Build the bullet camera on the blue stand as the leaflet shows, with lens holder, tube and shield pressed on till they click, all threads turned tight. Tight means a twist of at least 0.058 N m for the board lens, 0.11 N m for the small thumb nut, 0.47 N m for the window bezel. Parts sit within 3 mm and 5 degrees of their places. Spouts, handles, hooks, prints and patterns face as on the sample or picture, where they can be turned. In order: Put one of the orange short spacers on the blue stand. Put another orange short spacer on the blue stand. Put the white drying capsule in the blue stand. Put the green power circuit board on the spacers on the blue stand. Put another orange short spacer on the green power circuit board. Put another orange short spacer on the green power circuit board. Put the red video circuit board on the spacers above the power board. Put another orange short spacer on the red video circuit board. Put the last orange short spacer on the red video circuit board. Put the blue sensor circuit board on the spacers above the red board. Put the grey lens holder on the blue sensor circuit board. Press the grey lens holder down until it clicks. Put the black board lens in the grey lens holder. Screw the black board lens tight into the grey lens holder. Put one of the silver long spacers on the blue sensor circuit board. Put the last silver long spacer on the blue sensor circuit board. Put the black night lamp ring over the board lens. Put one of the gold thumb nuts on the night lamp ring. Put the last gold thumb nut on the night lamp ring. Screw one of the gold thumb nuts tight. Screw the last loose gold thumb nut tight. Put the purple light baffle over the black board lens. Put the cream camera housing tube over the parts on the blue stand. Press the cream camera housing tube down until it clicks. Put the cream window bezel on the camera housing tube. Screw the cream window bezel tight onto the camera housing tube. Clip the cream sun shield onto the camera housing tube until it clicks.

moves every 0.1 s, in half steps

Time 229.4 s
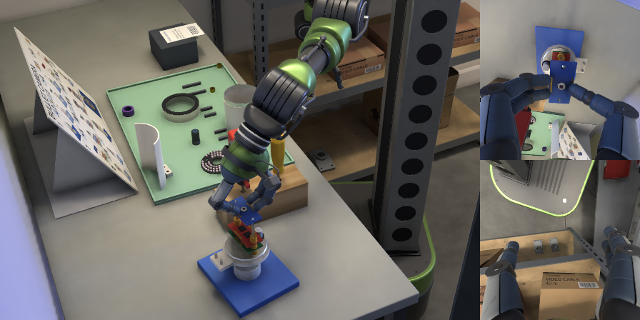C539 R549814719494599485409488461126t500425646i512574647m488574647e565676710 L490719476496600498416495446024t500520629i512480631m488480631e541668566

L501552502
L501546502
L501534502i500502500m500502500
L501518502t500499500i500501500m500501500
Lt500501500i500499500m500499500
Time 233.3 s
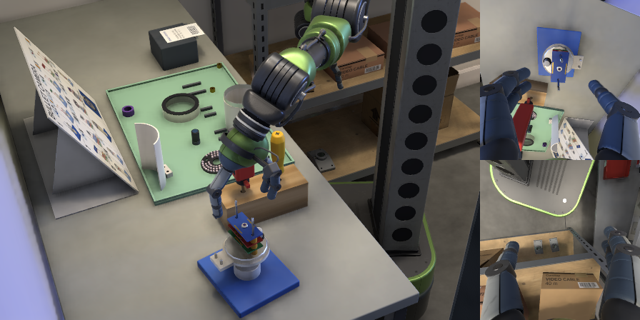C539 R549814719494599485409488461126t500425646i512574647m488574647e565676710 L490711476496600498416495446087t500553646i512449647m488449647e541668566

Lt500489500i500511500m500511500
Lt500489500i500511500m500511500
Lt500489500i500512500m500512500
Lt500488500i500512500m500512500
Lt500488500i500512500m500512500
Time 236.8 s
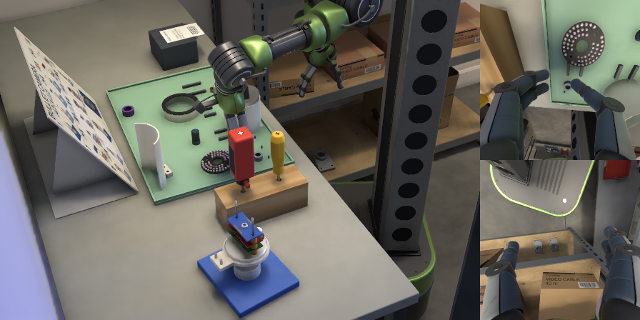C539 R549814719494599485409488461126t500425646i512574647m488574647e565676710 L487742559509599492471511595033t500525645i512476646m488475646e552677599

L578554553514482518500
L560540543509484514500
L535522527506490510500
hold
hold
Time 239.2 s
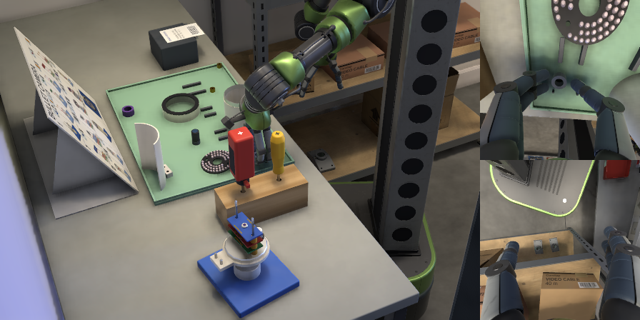C539 R549814719494599485409488461126t500425646i512574647m488574647e565676710 L496756566501600498462502593033t500525645i512476646m488475646e562676608

hold
hold
Lt500496500i500504500m500504500
hold
Lt500496500i500504500m500504500
Lt500495500i500504500m500504500
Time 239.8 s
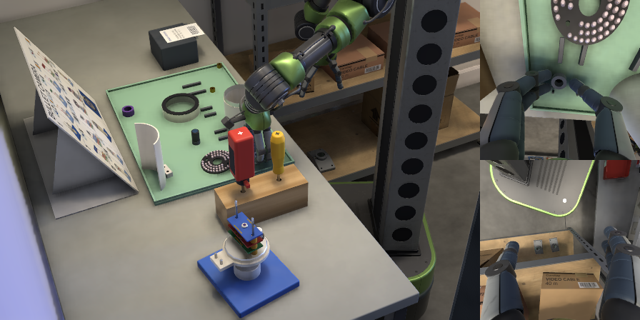C539 R549814719494599485409488461126t500425646i512574647m488574647e565676710 L496756566501600498462502593026t500523645i512479646m488479646e562676608

Li500504500m500504500
Lt500495500i500504500m500504500
Lt500495500i500504500m500504500
Lt500495500i500504500m500504500
Lt500495500i500504500m500504500
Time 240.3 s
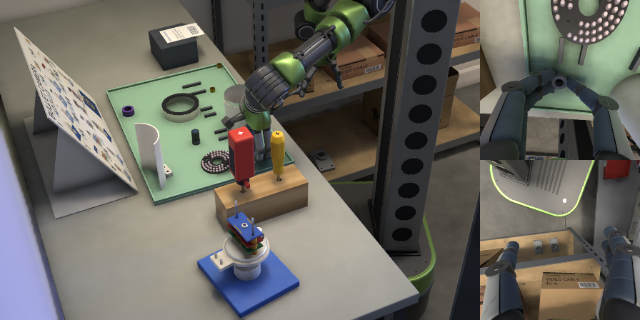C539 R549814719494599485409488461126t500425646i512574647m488574647e565676710 L496756566501600498462502593017t500519646i512484647m488485646e562676608

Lt500499499i500499500m500504500
Lt500497499i500501500m500501500
Lt500494498i500504499m500502499
Lt500492498m500503499
hold
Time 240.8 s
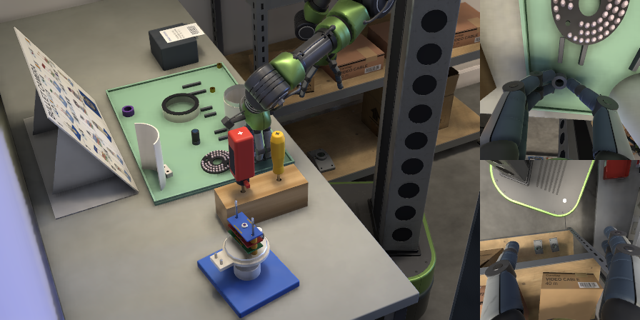C539 R549814719494599485409488461126t500425646i512574647m488574647e565676710 L496756566501600498462502593016t500518646i512484647m488485647e562676608

Lm500503499
Lt500494498i500505498
hold
hold
L500490500
L502480500
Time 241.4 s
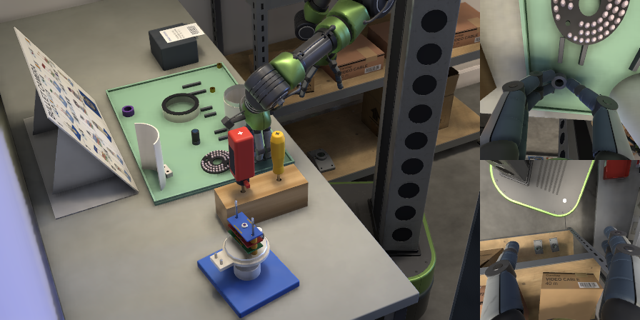C539 R549814719494599485409488461126t500425646i512574647m488574647e565676710 L496756566501600498462502593015t500517646i512484647m488485647e562676608

L502478500
hold
hold
hold
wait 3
L498500500
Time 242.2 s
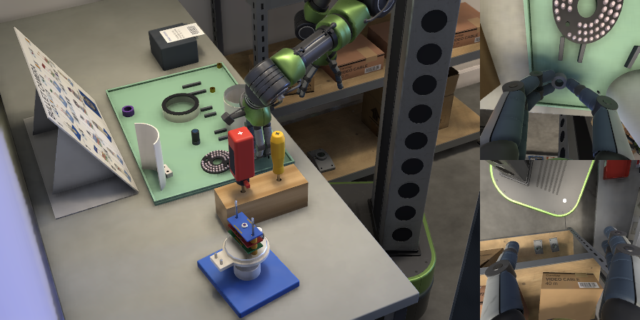C539 R549814719494599485409488461126t500425646i512574647m488574647e565676710 L497753566501600498462502593015t500517646i512484647m488485647e563676609

hold
hold
hold
hold
L493488488492514484500m500504498
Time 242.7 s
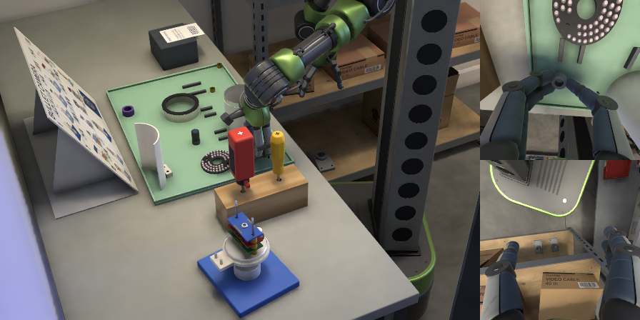C539 R549814719494599485409488461126t500425646i512574647m488574647e565676710 L496754565501600498462503593015t500517646i512484647m488485647e563676608

L483476476481526467500
L464456463471536448500
L444440460467536441500
L416428464463526446500t500495499i500504499
L393424473463516456500t500496499i500503499m500503499
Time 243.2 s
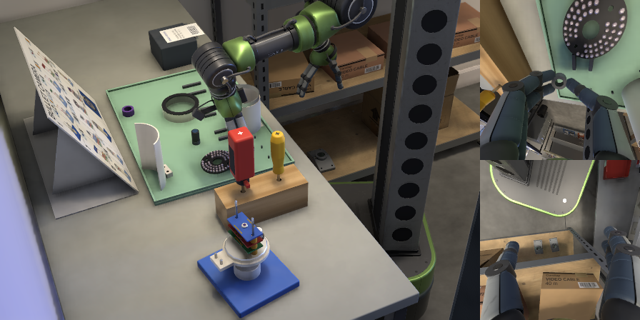C539 R549814719494599485409488461126t500425646i512574647m488574647e565676710 L487744558532591475488530595015t500517646i512484647m488486646e549676598

L378426488466504469500
L370430501472492477500
L374432514484478482500
L385432518494462482500
L415434505508440481500t500495498i500504498
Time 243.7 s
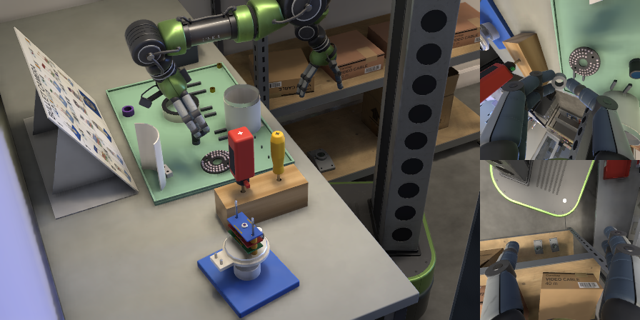C539 R549814719494599485409488461126t500425646i512574647m488574647e565676710 L462730558550580467484546588016t500518646i512484647m488486646e521669590

L447436479518424484500i500505498
L482446444523414491500t500494498m500504499
L505456415518410500500
L515472393509412512500t500496499i500503499m500503499
L514484378499414520500i500504499
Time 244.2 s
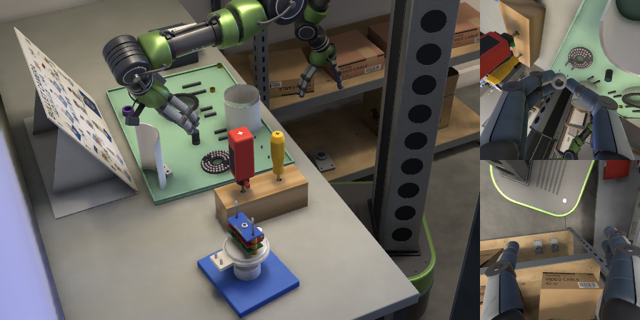C539 R549814719494599485409488461126t500425646i512574647m488574647e565676710 L459721546558580511437536569016t500517646i512484646m488485646e510660575

L516492368490418526500
L520494361483420529500t500495498m500504499
L531492357479424528500t500494498i500505499
L540488357476430525500
L551486360474434523500
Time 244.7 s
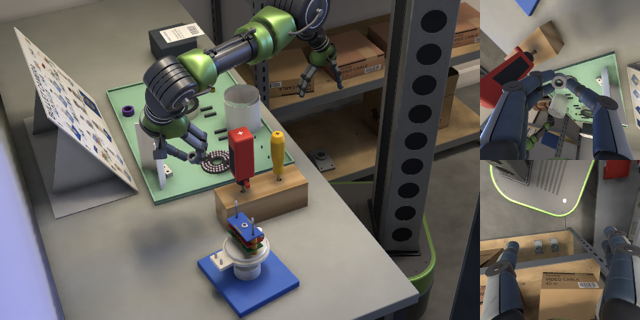C539 R549814719494599485409488461126t500425646i512574647m488574647e565676710 L463720518532591526406527521015t500517645i512484647m488485646e520660564

L559482364472438522500i500505498
L565478369471442520500
L573474373469444517500
L580470379470448516500
L585466384468450515500
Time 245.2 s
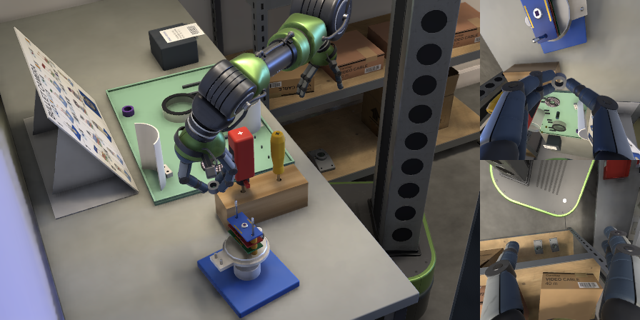C539 R549814719494599485409488461126t500425646i512574647m488574647e565676710 L476716491510598515403513478015t500517645i512484646m488485646e531663561

L588464395470454514500
L585470409471458512500
L563494435480472508500
L539522464t500496499i500502500
L517530488496494501500t500497499i500501500m500505498
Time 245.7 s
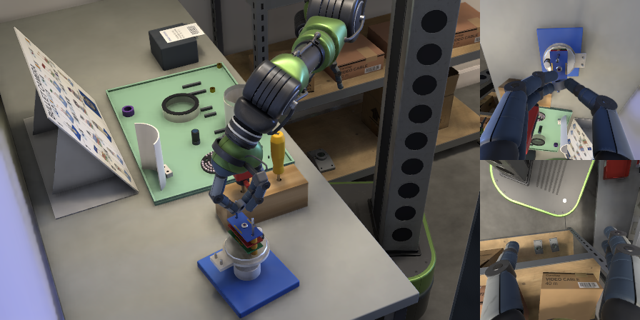C539 R549814719494599485409488461126t500425646i512574647m488574647e565676710 L489714475502600502410502456012t500516645i512488645m488485647e538665561

Lt500499500i500499501m500504499
hold
L499500504498500500500
Lt500498499
Lt500497499
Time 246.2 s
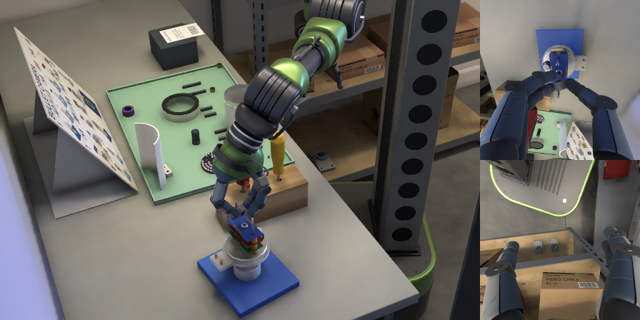C539 R549814719494599485409488461126t500425646i512574647m488574647e565676710 L489716475502600501411502455013t500516645i512488646m488485647e538665561

hold
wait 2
L503496503
L503494505
hold
hold
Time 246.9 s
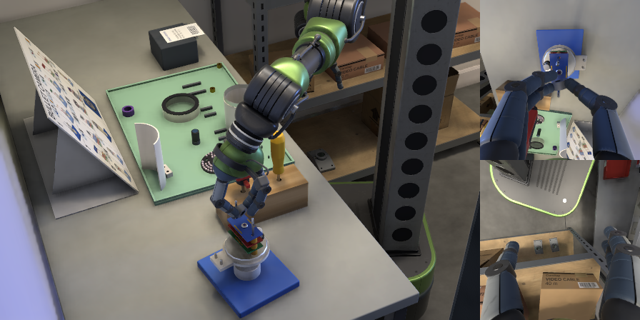C539 R549814719494599485409488461126t500425646i512574647m488574647e565676710 L489716475502600501411502455012t500516645i512488646m488485647e538666562

hold
hold
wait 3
L503482503
L505466503
L511454505499502498500
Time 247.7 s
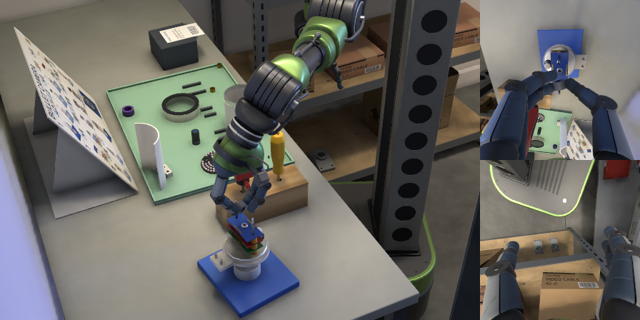C539 R549814719494599485409488461126t500425646i512574647m488574647e565676710 L489713476502600501411502455012t500516645i512488646m488485647e538666562

L525456508497506495500
L552472514492510490500
L580494519485516484500
L596522520480520479500
L598546519476522478500
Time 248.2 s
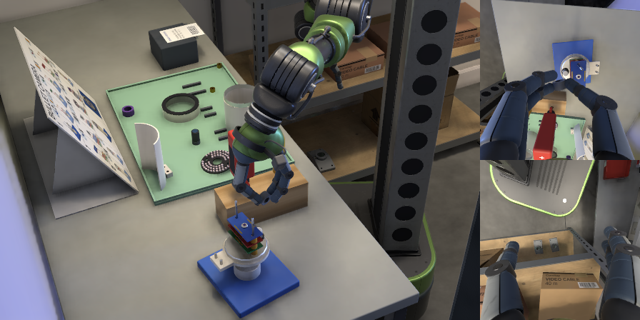C539 R549814719494599485409488461126t500425646i512574647m488574647e565676710 L502711478511599492407507463012t500516645i512488646m488485647e542669567

L591568515474520478500
L583582513472520477500
L574592509472520477500
L566598507472520479500
L561602504472518481500
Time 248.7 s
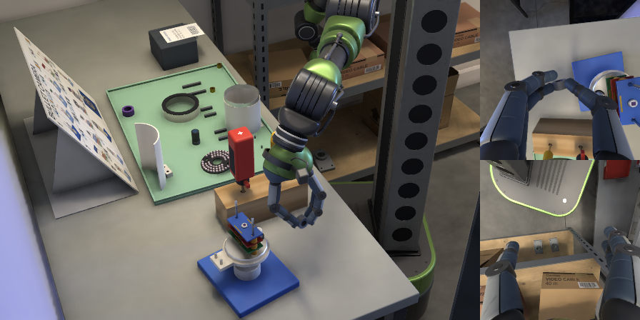C539 R549814719494599485409488461126t500425646i512574647m488574647e565676710 L518728479523593471405515474012t500516645i512488646m488485647e549674580

L559604503472518481500
L556604505470520481500
L554602505471520483500
L544590506477518486500i500501500m500505498
L534572504483514492500t500497499
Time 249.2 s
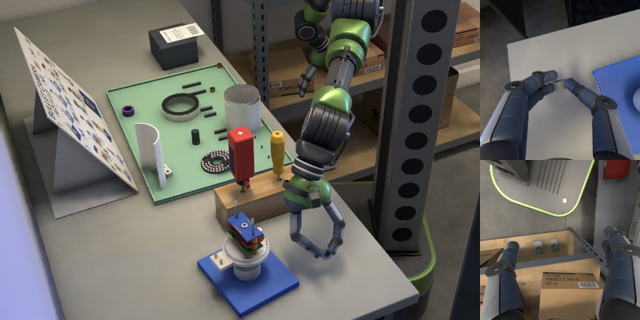C539 R549814719494599485409488461126t500425646i512574647m488574647e565676710 L528748479528583452404523483012t500516645i512488646m488485647e552676589

L519544505489510495500
Lt500498500
hold
L502500500500500500500
Lt500497499i500499500m500504499
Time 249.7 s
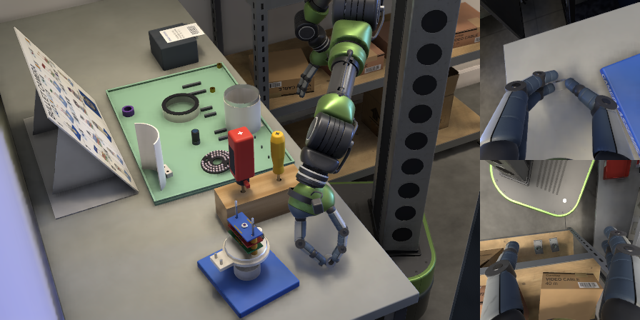C539 R549814719494599485409488461126t500425646i512574647m488574647e565676710 L530752479527581448404523486012t500516646i512488646m488486646e553676590

hold
hold
hold
hold
L500500500
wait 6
L501504502
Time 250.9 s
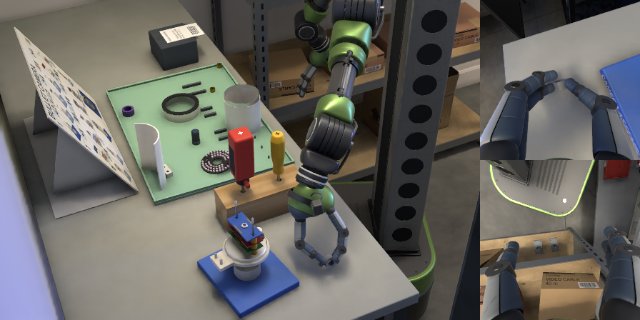C539 R549814719494599485409488461126t500425646i512574647m488574647e565676710 L530753479528581448404523486012t500516646i512488646m488485647e553676589

L501510502
L501516502
L500516500
L500512500
hold
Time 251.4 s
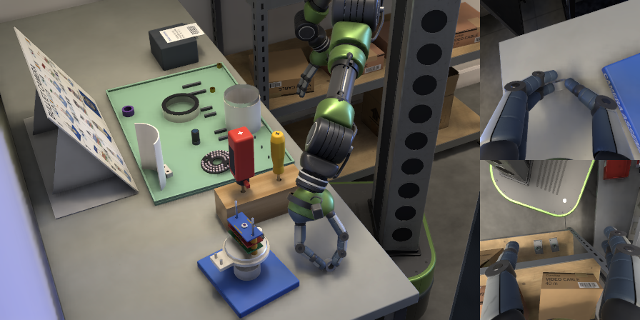C539 R549814719494599485409488461126t500425646i512574647m488574647e565676710 L530756479528581448404524486012t500516646i512488646m488485647e552675588

hold
hold
L501500506
L498500510
L497502512
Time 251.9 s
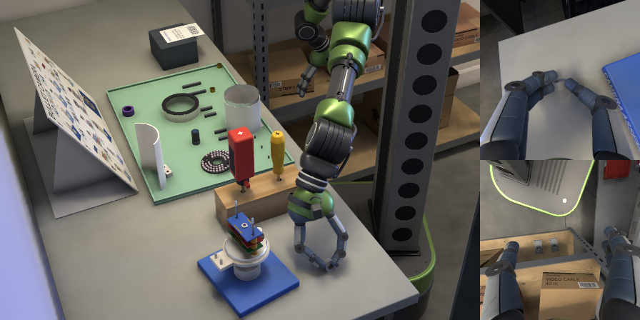C539 R549814719494599485409488461126t500425646i512574647m488574647e565676710 L529756479528581448404523486012t500516645i512488646m488485647e552675588

L497502512
L497502512
L495504511t500497499i500501500m500505498
L496506509m500506498
L498506510
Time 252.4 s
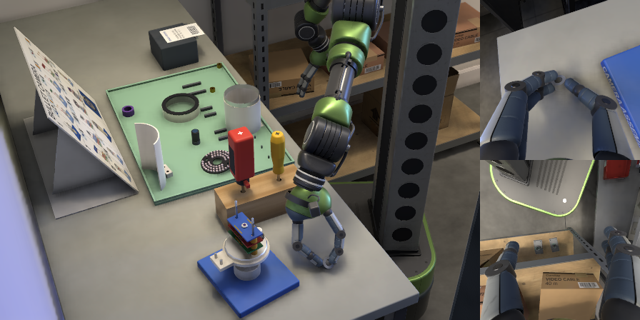C539 R549814719494599485409488461126t500425646i512574647m488574647e565676710 L528756481528581448404523486012t500516645i512488646m488486646e553676590

L498508510
L498508508m500504499
hold
hold
hold
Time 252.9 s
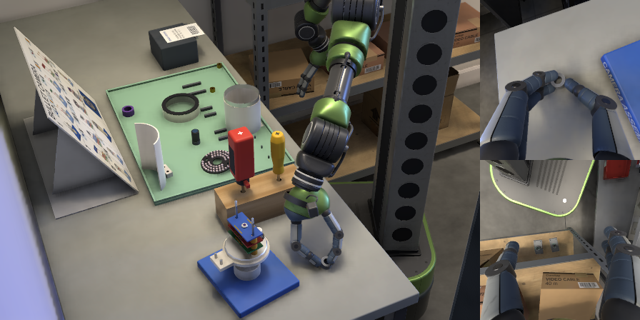C539 R549814719494599485409488461126t500425646i512574647m488574647e565676710 L528758482528581448404523486011t500515645i512488646m488486647e553676590

L501500502t500499500m500502499
Lt500501500m500501500
Lt500502500i500498500m500499500
Lt500503500i500497500m500497500
Lt500505500i500495500m500496500
